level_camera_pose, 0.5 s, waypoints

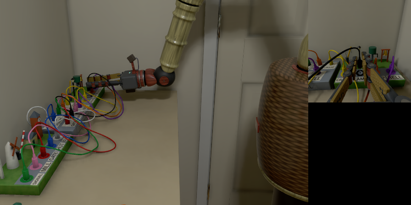R -240 354 1114, -99 11 7, 7 0 100, 13. Base. Camera 433, 0 36 93, 100 1 0
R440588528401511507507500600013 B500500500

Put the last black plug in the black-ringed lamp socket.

R440589528401512507507500600000
